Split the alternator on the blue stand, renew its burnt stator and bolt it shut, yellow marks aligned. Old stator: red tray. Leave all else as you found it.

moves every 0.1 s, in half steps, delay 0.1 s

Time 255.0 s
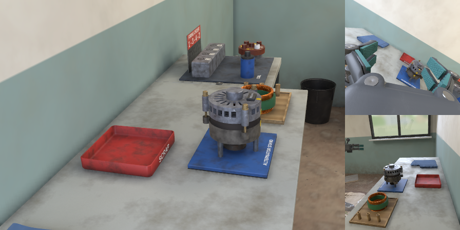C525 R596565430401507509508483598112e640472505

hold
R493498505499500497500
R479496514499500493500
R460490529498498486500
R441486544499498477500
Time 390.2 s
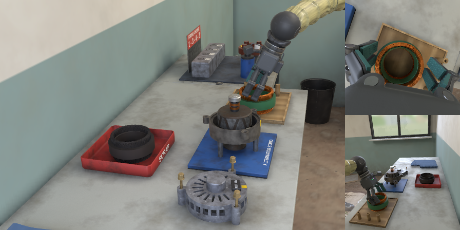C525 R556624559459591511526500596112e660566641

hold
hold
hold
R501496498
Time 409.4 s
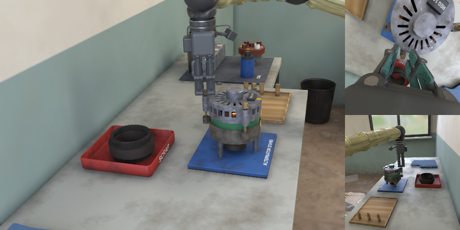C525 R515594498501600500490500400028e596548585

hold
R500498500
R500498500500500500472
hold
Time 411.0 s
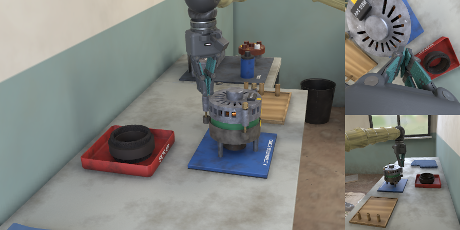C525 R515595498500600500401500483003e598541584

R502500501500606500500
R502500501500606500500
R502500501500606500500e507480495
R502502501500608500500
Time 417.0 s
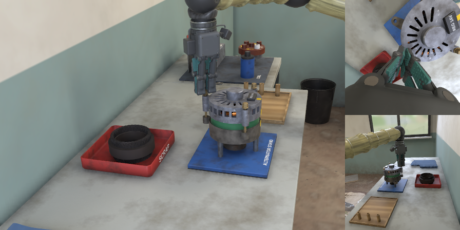C525 R515595498500600500524500403003e596550586

R502498501500602500500
R502498501500604500500
R502498501501604498500
R502498501501606498500e504486497
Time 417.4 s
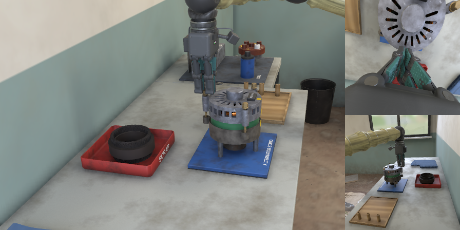C525 R515595498500600500453500412003e597546585

R502498501500608500500
R502498501500608500500
R502498501500608500500
R502498501500606500500
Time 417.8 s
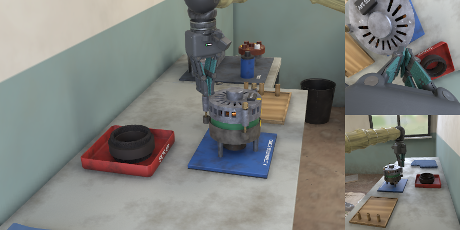C525 R515595498500600500404500472003e598543584

R502498501500606500500
R502498501500606500500
R502496501500606500500e505480494
R502496501500608500500
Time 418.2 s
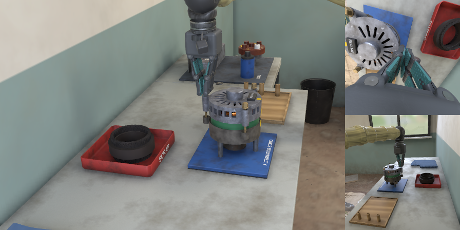C525 R515595498500600500413500549003e599537583

R502496501500606500500
R502496501500606500500
R502496501500608500500
R502496501501608498500
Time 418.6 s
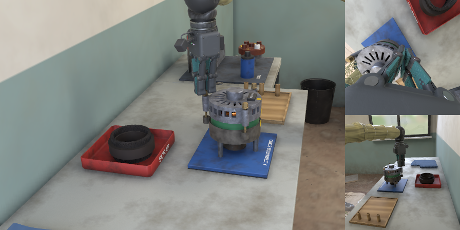C525 R515595498500600500474500597003e601532581

R502496501501606498500
R502496501502606501500e509472487
R502496501502608501500
R502496501500608500500
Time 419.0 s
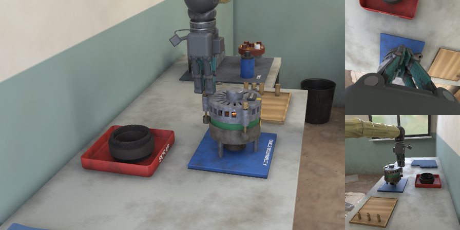C525 R515595498500600500551500586003e603526579

R502496501500608500500
R502496501501606498500
R502496501501596498500
R502496501503580499500
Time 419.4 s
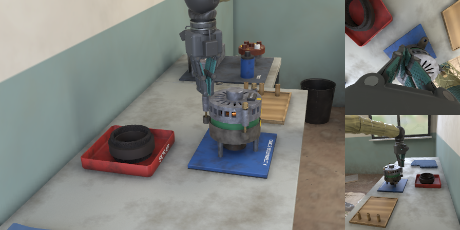C525 R515595498500600499597500524003e605519575

R502494501502554501500
hold
R502494501500506500500
hold
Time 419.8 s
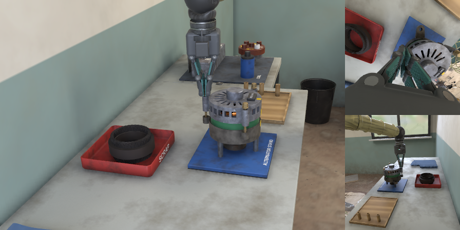C525 R515595498500600500599500483003e607515572

hold
R502494501500500500514
hold
hold
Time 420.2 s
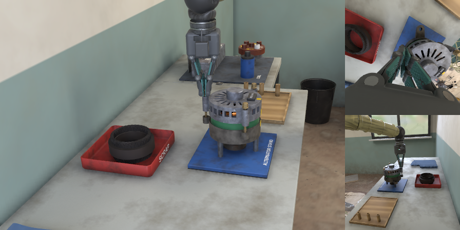C525 R515595498500600500598500483004e607515572

R500498500
R498500499500480500500
R501500498500436500500
R500500500500404500500
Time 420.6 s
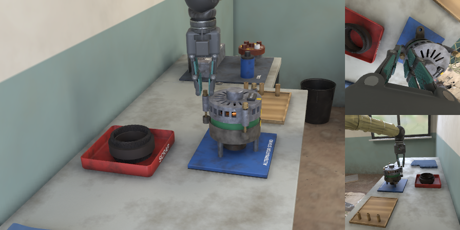C525 R515594498500600500599500485020e607515572

R500502500500394500500
R501500498500394500500e486540522
R501500498500394500500
R500500500500394500500
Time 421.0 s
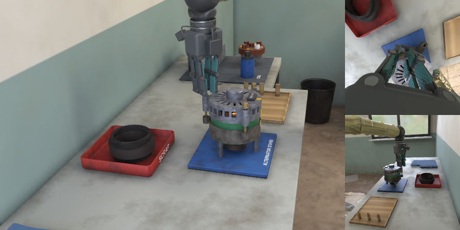C525 R515594498500600500580500560020e604522577

R500500500500394500500
R501500498500396500500
R501500498500396500500
R500502500500394500500
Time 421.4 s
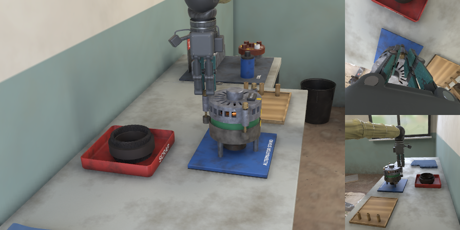C525 R515594498500600500513500599020e602529580

R500500500500394500500
R501500498500394500500
R501500498500396500500
R500500500500396500500e491530509
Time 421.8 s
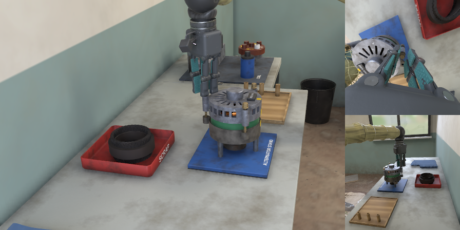C525 R515595498500600500438500578020e600535582

R500500500500394500500
R500500500500394500500
R501500498500396500500
R501500498500396500500
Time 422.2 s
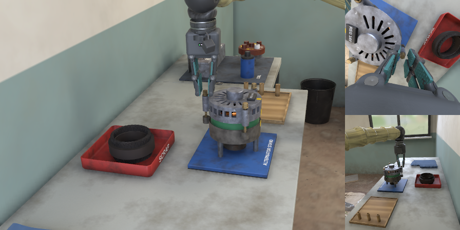C525 R515595498500600500400500510020e599541584

R500502500500394500500
R500500500500396500500
R501498498500396500500
R501500498502394501500e492524503
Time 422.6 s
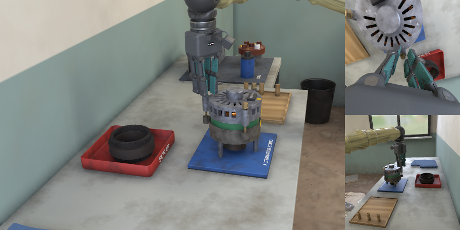C525 R515595498500600500423500436020e597545585

R501500498502396501500
R500502500501396498500
R500500500500404500500
R501500498500422500500
